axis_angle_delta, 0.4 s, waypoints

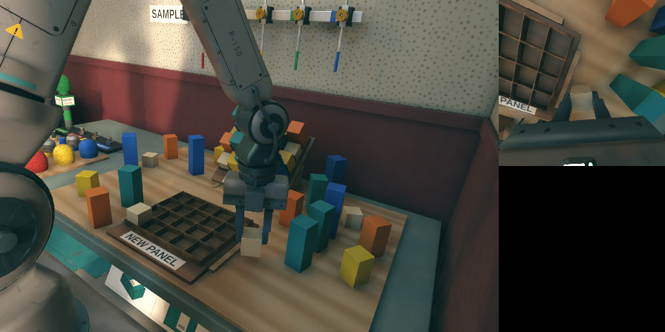R 429 -75 68, 0 -1 -100, 47 -88 1, 37. Base. Camera 10 -317 408, 79 49 -38, 55 -83 7

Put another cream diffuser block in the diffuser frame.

position: -1.1 13.7 2.9; rotation: 0.02 -0.01 -1.00 23.3; gripper: 2.2
base: 0.0 0.0 0.0
